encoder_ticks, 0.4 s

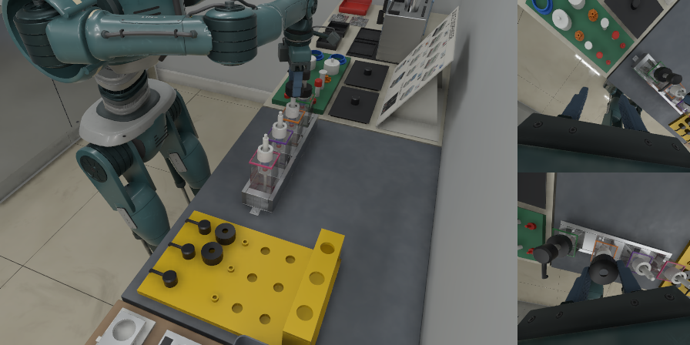R joints 92 -15 -99 74 -86 82 -121, 370 168 221, 0 -1 -100, 49 -87 0, 46. L joints 108 109 -90 135 -83 106 -126, 239 419 316, 1 1 -100, 47 -89 0, 56. Torso joints 468. Base. Camera 629 -689 740, -28 68 -68, 92 39 0
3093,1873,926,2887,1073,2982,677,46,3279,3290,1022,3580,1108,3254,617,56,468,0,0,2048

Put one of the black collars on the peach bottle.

3051,1866,888,2873,1043,2945,675,38,3279,3290,1022,3580,1108,3254,617,56,469,0,0,2048
